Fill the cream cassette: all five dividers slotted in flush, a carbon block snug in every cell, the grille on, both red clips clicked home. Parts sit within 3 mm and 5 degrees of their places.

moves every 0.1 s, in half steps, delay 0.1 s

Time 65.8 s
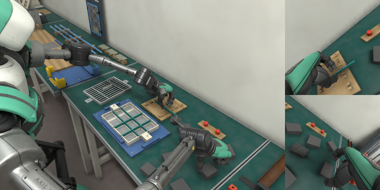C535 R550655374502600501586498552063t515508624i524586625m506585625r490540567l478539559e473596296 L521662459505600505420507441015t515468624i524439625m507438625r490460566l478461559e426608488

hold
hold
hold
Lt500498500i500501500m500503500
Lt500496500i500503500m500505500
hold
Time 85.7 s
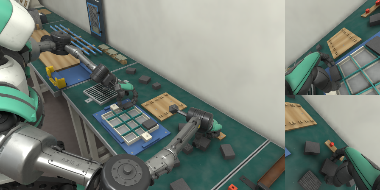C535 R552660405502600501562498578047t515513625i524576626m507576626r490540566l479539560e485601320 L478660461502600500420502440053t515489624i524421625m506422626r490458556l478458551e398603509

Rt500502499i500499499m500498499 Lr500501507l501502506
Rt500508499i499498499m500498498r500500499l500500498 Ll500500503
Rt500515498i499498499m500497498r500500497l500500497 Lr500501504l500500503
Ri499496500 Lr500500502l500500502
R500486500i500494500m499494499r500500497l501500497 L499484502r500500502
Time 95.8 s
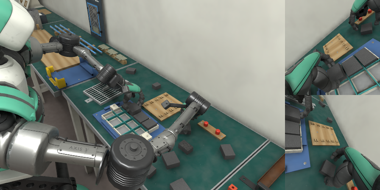C535 R539659425500600502510498600058t515510625i524583625m506583625r490541566l479539559e487602335 L485656451500600500420500440045t515484624i524425625m507425625r490458556l478459551e410603503

R499506502 L500508500
L500508500
L500510500
L498510499
hold
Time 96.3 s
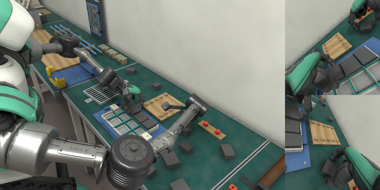C535 R539661425501600502510498600058t515510625i524583625m506583625r490541566l479539559e487603335 L485659451500600500420500440045t515484624i524425625m507425625r490458556l478459551e410604502

L500502500
Le502494501
hold
hold
hold
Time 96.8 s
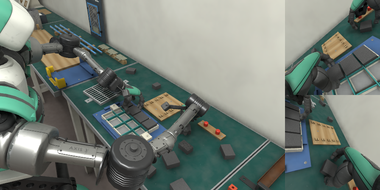C535 R539661425501600502510498600058t515510625i524583625m506583625r490541566l479539559e487603335 L485659451500600500420501440045t515484624i524425625m507425625r490458556l478459551e410604502

Rt500504500i500495500m500496500 Lt500492499i500503500m500503499
Rt500505500m500495500 Lt500499500i500501500m500501500
Ri500495500m500495500 Lt500501500i500499500m500499500
Rt500504500i500495500m500495500 Lt500502500i500499500m500499500
Rt500504500i500495500m500495500 Lt500502500i500498500m500498500
Rt500504500i500495500m500495500 Lt500502500i500497500m500497500
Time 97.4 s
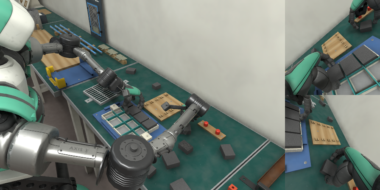C535 R539661425501600502510498600048t515515625i524578625m506578625r490541566l479539559e487603335 L485659451500600500420500440048t515486624i524424625m507424626r490458556l478459551e410604502

Rt500504500i500495500m500495500 Lt500506500i500492500m500491500r500501502l500501501
Rt500504500i500495500m500495500 Lt500508500i500489500m500489500r500501504l500501503
Rt499500500i500499500m501500500 Lt500506500
Rt500505499i499499499m500499499r500500499 Lr500501506l501501506
Rt501510498i499497499m500497499r500500497l500500498 Ll501500503
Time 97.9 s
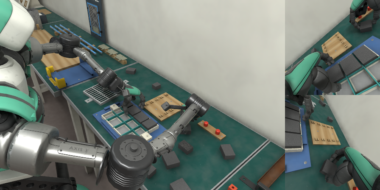C535 R539661425501600502510498600040t515517625i524572626m506572626r490541566l479539559e487603335 L485659451500600500420500440066t515494624i524413625m507413626r490459559l478460553e410604502

Rt501513498i499495499m499495499 Lr500501505l500500503
R500492500t501511498r500500497l501500497 L499492502r500500502l500500502
R500472500t501511498i500493499m500493498r500500497 L498472503r500500502
R490454497500498500500l501500498 L497458520500502500500
R464444491500492500500r500500497l500500498 L495460551500508500500
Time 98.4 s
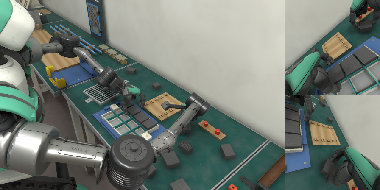C535 R539659425500600502510498600039t515519624i524573625m506573625r490541563l479539557e487602335 L485657452500600500420500440068t515495624i524412625m507412626r490460565l478460558e410603503

R432450485499480502500e499478454 L491474587500516500500l501501501
R399466479500464500500r500500497l500500498e494486444 L491486615500524500500
R376484474500452500500e490496443 L489494628498532499500
R365498471499442502500t501512498m499495499r500501497l500501498e488506452 L491498632498538499500
R365498471500438503500e489506465 L491498632498542499500
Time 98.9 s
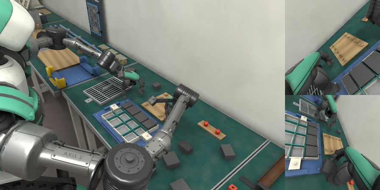C535 R520649421501600502488498599038t515519624i524572625m507572625r491540559l479540554e486599323 L483652474500600500411500454068t515495624i524412625m507412626r490460566l479461559e391597512

R373500474500442503500e490506473 L491500632500544500500
R386502476500450503500r499501499l500501499 L492498633500544500500
R401506480499462502500 L491498632501546498500
R423510483499472502500 L491498635500546497500
R448518490499484502500r500501499l500501499 L491498635500546497500
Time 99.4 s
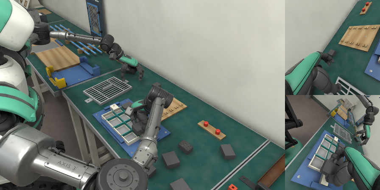C535 R490649415500600502446499584039t515519624i524572625m506572625r490542557l478541552e483600316 L481652508500600500401500490068t515495624i524412625m507412626r490460566l479461559e373593515

R470522493500490503500 L493500629500542497500
L493500621501538498500
L493502611501530498500e551508495
L494506597501524498500e560506492
L496514576503516500500
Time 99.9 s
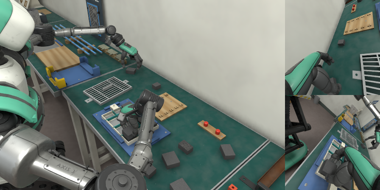C535 R483653413499600502439498579039t515519624i524572625m506572625r490543556l478542551e483602314 L478652540500600499403501523068t515495624i524412625m507412626r490460566l479461559e380595515

L497526548503510500500
L497530525
L497518510500502500500
hold
hold
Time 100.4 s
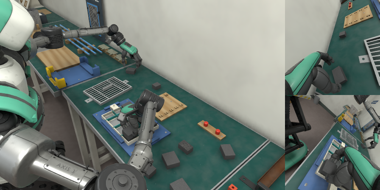C535 R483653414499600502439498579039t515519624i524572625m506572625r490543556l478542551e483602315 L477657551500600499405501531068t515495624i524412625m507412626r490460566l479461559e390597513

hold
hold
hold
R499502502498502499500
R497506500
R497508500
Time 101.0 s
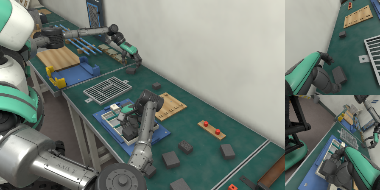C535 R483653414499600501439499580039t515519624i524572625m506572625r490543556l478542551e483602315 L477657551500600499405501531068t515495624i524412625m507412626r490460566l479461559e390597512

R498510499
R500510500
R500510500
R500510500
R500512500
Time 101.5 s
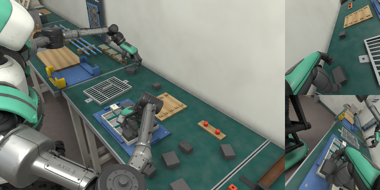C535 R483656414499600501439499580039t515519624i524572625m506572625r490543556l478542551e482603315 L477657551500600499405501531068t515495624i524412625m507412626r490460566l479461559e390597512

R500512500
R500510500
hold
hold
hold
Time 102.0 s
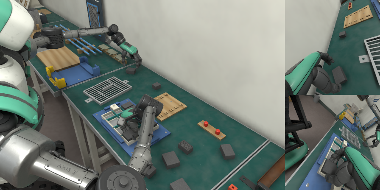C535 R483658414499600501439499580038t515519624i524572625m506572625r490543556l478542551e482604315 L477657551500600499405501531068t515495624i524412625m507412626r490460566l479461559e390597512

Rt500510498i499495499
Rt500504500i500498500m500498500
Rt500499500i500501500m500501500
Rt500499500
Rt500499500i500502500m500502500
R501496498t500498500i500502500m500503500
R501480496t500496500i500505500m500505500
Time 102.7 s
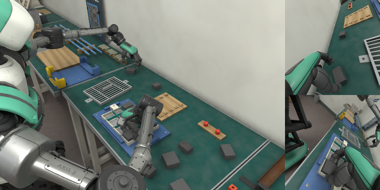C535 R483658414499600501439499580042t515517624i524574625m506574625r490543556l478542551e482604315 L477657551500600499405501531068t515495624i524412625m507412626r490460566l479461559e390597512

R503464490t500493500i500508500m500508500r500497503l500500503
R513464465500498500500t500495500r500498506l501498505e494478471
R527476436500494500500r500499505l501497506e484478451
R542488409500492500500r500500503l500498503e475482440
R547494395502488501500r500500502l500500502e469486438
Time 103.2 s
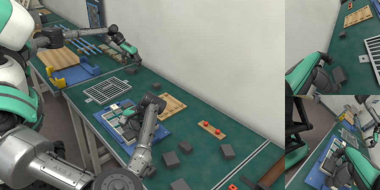C535 R485652407500600501438499579056t515511624i524582625m506582625r490540561l479540555e481600309 L477657551500600499405501531068t515495624i524412625m507412626r490460566l479461559e390597513

R547500395500488500500r500500502l500500502
R543500403500488500500r500500502
R536504417499490502500r500500502
R531506431499492502500r500500502l500500501
R520514453r500500502
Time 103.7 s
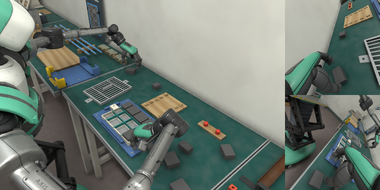C535 R496651382500600502431498572057t515510624i524582625m506582625r490540564l478540558e473597296 L477657551500600499405501531068t515495624i524412625m507412626r490460566l479461559e390598513

R511520471
R504516488r500500501
hold
hold
hold
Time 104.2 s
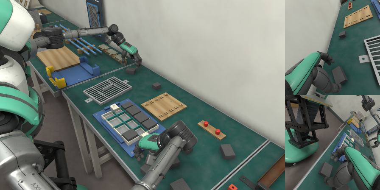C535 R499655375499600501430498571057t515510624i524582625m506582625r490540566l478540559e471598293 L477657551500600499405501531068t515495624i524412625m507412626r490460566l479461559e390598513

R499510502500500497500
R499522502
R498526499
R500524500
R500518500
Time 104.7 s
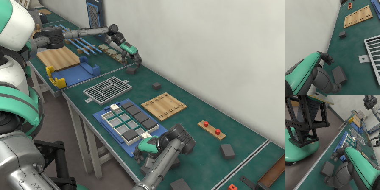C535 R499659375500600501430499571057t515510624i524582625m506582625r490540566l478540559e471598294 L477657551500600499405501531068t515495624i524412625m507412626r490460566l479461559e390598513

R500512500
R500504500
hold
hold
Rt500503500i500497500m500497500
Rt500506500i500495500m500495500
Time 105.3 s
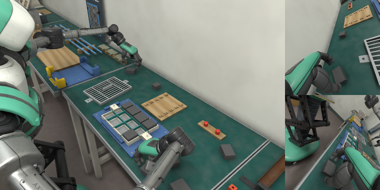C535 R499661375500600501430499571057t515510624i524582625m506582625r490540566l478540559e471599294 L477657551500600499405501531068t515495624i524412625m507412626r490460566l479461559e390598513

hold
Rt500505500i500495500m500495500
Rt500504500i500495500m500495500
Rt500504500i500495500m500495500
Rt500504500i500495500m500495500
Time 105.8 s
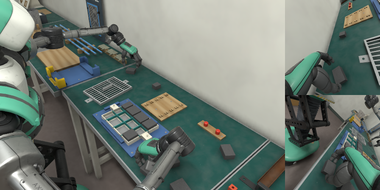C535 R499661375500600501430499571042t515517624i524575625m506575625r490540566l478540559e471599294 L477657551500600499405501531068t515495624i524412625m507412626r490460566l479461559e390598513

Rt500499500i500498500m500495500
Rt500503500m500499500
Rt500508499i499498500m500498499r500500498l501500499
Rt501514498i499496499m500497498r500500497l501500497
Ri499495499m500495498
R498498499t501512498i499493499m500493498r500500497
R498484499r500500497l500500498
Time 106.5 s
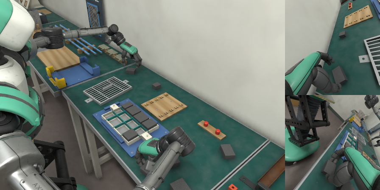C535 R499661375500600501430499571039t515519624i524573625m506573625r490540563l479540557e471599294 L477657551500600499405501531068t515495624i524412625m507412626r490460566l479461559e390598513

R499466502l500500498
R498448516r500500497l501501498e508482506
R494446535500502500500l501501498
R489458569500504500500r500501497l500501498
R484476597499508502500
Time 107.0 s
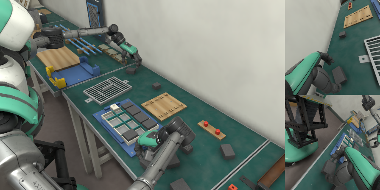C535 R499652378500600501430499571038t515519624i523572626m506572625r490540559l479540554e472597295 L477657551500600499405501531068t515495624i524412625m507412626r490460566l479461559e390597513

R484490614499510502500l500500498
R482496616500512500500r499501498l500501498e540510574 L500500500
R483500609501510498500e534506572
R484500597501510498500e528504567
R487500582t500512498r500502499
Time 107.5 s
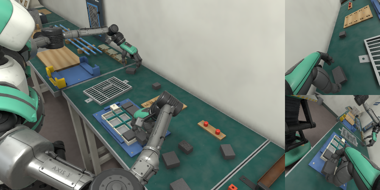C535 R495649405500600500436499577038t515519624i523572626m506572625r490542556l478542551e482599312 L477657551500600499405501531068t515495624i524412625m507412626r490460566l479461559e390598513

R491502567500506500500
R493508547
R496512529
R496510512
R498504503503500500500
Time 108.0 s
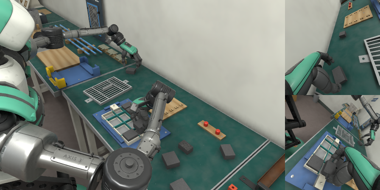C535 R492651421500600500439500579038t515519624i523572626m506572625r490543556l478542551e486601324 L477657551500600499405501531068t515495624i524412625m507412626r490460566l479461559e390597513

hold
hold
hold
R502500501499500502500 L500502500
R503502500498500503500 L498506499502500501500
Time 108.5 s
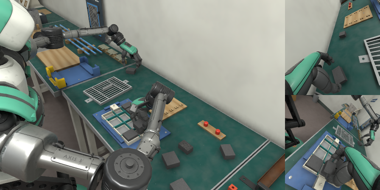C535 R492651421500600501439499579038t515519624i523572626m506572625r490543556l478542551e486601324 L477657551500600499405501531068t515495624i524412625m507412626r490460566l479461559e390597513

R503504500498500503500 L498508499
R501508498 L497510500
R500508500 L497510500501500498500
R500510500 L500512500
R500510500 L500512500
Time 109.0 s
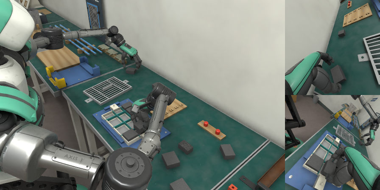C535 R493653421498600500439499579038t515519624i523572626m506572625r490543556l478542551e486602325 L477660551500600500405500531068t515495624i524412625m507412626r490460566l479461559e389598513

R500510500 L500512500
R500508500 L500510500
R498508499 L500510500
R498510499 L500508500
R500510500
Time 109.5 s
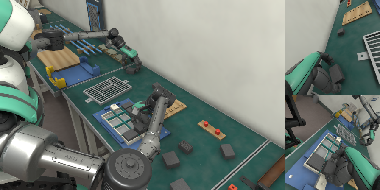C535 R493655421498600500439499579038t515519624i523572626m506572625r490543556l478542551e486603325 L477663551501600500405500531068t515495624i524412625m507412626r490460566l479461559e390599512

R500510500
R500508500 L498500499
R498506499
hold
hold
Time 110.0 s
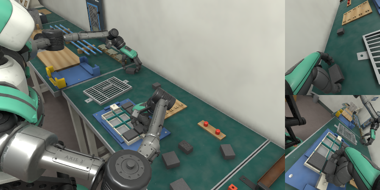C535 R493658421498600500439499579038t515519624i523572626m506572625r490543556l478542551e485604325 L477663551501600500405500531068t515495624i524412625m507412626r490460566l479461559e390600512

R500500500
hold
Rt501509499i500495499m500496499 Lt500497500i500503500m500503500
Rt500503500i500498500m500499500 Lt500495500i500505500m500505500
Rt500499500i500501500m500501500 Lt500495500i500505500
Rt500499500i500502500m500501500 Lt500495500i500505500m500505500
Rt500498500i500502500m500502500 Lt500495500i500505500m500505500
Rt500498500i500502500m500502500 Li500505500m500505500
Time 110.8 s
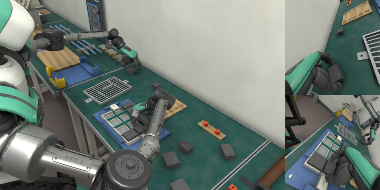C535 R493658421498600500439499579041t515517625i524574626m506574625r490543556l478542551e485604325 L477663551501600500405500531058t515490624i524417625m507417626r490460566l479461559e390600512

Rt500494500i500507500m500506500r500499501l500499501 Lt500496500i500505500m500505500
Rt500487500i500511500m500511500r500499502 Lt500501500i500501500m500506500
Rt500483500i500512500m500512500r500498506l501498505 Lt500497500i500501500m500502499
Rt501485499r500499504l500499504 Lt501491500i500503500m499502499r500499498l500500498
Rt501487499r500498507l501499506 Lt501486499i499505500m499503499r500500497
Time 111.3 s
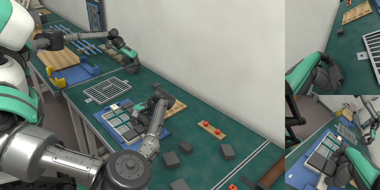C535 R493658421498600500439499579060t514509625i524585626m506584626r490542558l478541552e485604325 L477663551501600500405500531052t515489624i524421625m507422626r490460566l479461559e390600512

Rt501488498r500499505 Ll501500497
R504498495l501499504 L501496498t500488498i499507499m500507499r500500497l501499497
R506482492t501488498r500500502l500500502 L501480498r500500497
R510464483500502500500l500500501 L501458496l501500498
R523464455500504500500t501487499e497476463 L498438479502502501500r500500497l500500498
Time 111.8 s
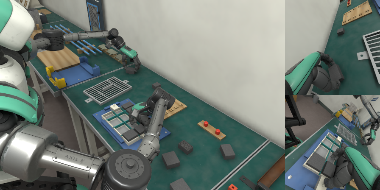C535 R492657422498600500439498579066t515507624i524588626m506588626r490540565l479539559e485604325 L477662551500600500405500531050t515486624i523422626m506422626r490460562l479460556e390599512

R536478427500506500500t500495500 L497434456502506501500
R548490404500506500500t499507501 L494450419500510500500r500499497l500500498
R553496390500508500500t499510501 L495470388500514500500e444480509
R558498384500512500500 L495490370499518502500r500499498l500499498e452486505
R558498384500514500500 L496496366497522500500e470488503
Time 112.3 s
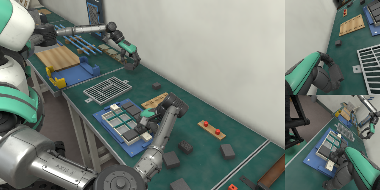C535 R502652403498600500443498582072t515501624i524588626m506588626r490540566l479539559e482600311 L477649537500600501407500537050t515487624i523422625m506422626r490459558l479460553e379594515

R558500384498512499500 L495502365497524500500e482498501
R556500385500512497500 L496502366499524502500t500487499r500499499l500499499e490500500
R553500390501512498500 L496502366499526502500e500502500
R550502398500510500500 L497500364498526499500
R544504413498506499500 L496500366498526499500r499499499
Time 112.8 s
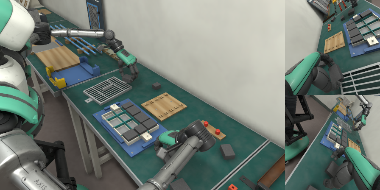C535 R516651373499600502453498588068t515505624i524588626m506588626r490540566l479539559e472597295 L476649503500600501417500555050t514487624i523422625m506422626r490458557l478459551e375593515

R535506429498504499500 L496500366499526502500
R524514450 L497500369499526502500
R514520471500502500500 L497502369500524500500e544504495
R505516489 L498502377498520499500
R502506497 L498500387498516499500
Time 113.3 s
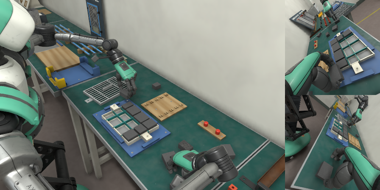C535 R524654357500600502456498590068t515505624i524588626m506588626r490540566l479539559e469597291 L475649469500600500431500572050t514487624i523422625m506422626r490458556l478459551e382595514

L496504403499512502500
L496508420500510500500
L497516446
L499520467498504499500
L501514486
